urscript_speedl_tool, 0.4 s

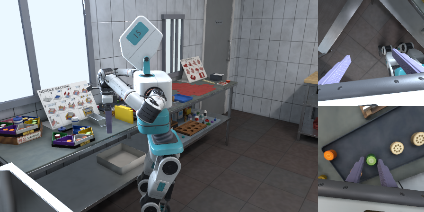R -391 728 2331, 0 100 0, -96 0 -27, 42. L -251 520 1228, 0 100 0, -16 0 99, 128. Base. Camera 1626, 0 32 95, 100 0 0

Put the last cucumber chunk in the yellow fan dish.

speedl(in_tool([-0.001, -0.001, 0.009, 0.00, 0.00, 0.00]), a=5) # right
rq_move(178) # right
speedl(in_tool([0.000, 0.000, 0.000, 0.00, 0.00, 0.00]), a=5) # left
rq_move(0) # left
set_base([0.000, 0.000, 0.000])
